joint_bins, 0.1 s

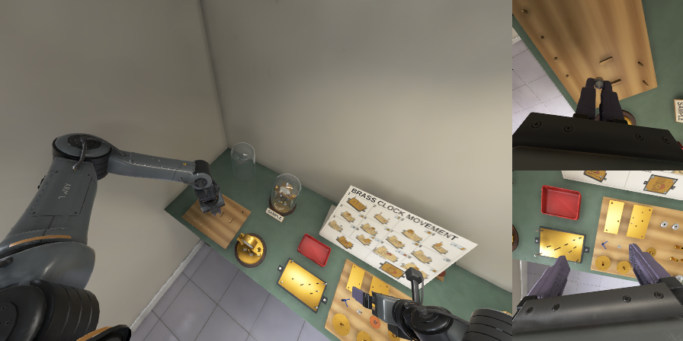R joints 89 62 -102 129 -69 -19 -46, 404 -248 261, 24 9 -97, 35 -94 0, 94. L joints 83 62 -120 104 -55 -12 5, 389 371 111, 0 0 -100, 83 -56 0, 13. Torso joints 657. Base. Camera 221 40 880, 49 32 -81, 55 -84 0

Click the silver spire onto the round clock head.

128 128 128 128 128 128 128 255 134 123 130 140 120 127 136 0 127 128 128 128
